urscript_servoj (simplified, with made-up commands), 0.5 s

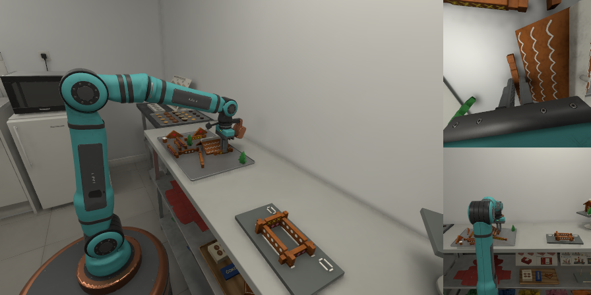R joints 19 0 105 0 75 4, 622 -190 28, 0 0 -100, 38 92 0, 11. Camera -132 -738 473, 73 54 -42, 62 -79 5
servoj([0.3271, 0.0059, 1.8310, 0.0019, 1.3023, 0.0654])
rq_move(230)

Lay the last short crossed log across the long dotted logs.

servoj([0.4074, -0.0284, 1.7199, 0.0023, 1.4471, -0.0064])
rq_move(255)
